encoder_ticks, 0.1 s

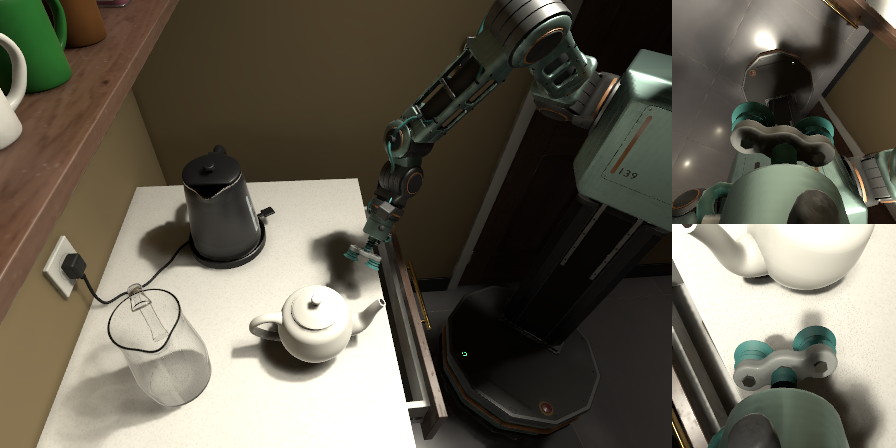R joints 128 7 -31 112 -37 22 126, 589 -402 1002, 68 5 -74, 44 -83 35, 40. L joints 167 -6 60 78 60 -82 152, 380 -50 1409, 2 -7 -100, -46 -89 6, 40. Torso joints 737. Camera 1023 -141 1633, -55 -42 -72, -63 77 3
3505,2126,1698,3321,1627,2299,3478,40,3948,1979,2727,2934,2733,1118,3776,40,737

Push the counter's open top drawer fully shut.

3458,2084,1748,3390,1645,2458,3421,40,3946,1982,2729,2937,2734,1122,3777,40,738
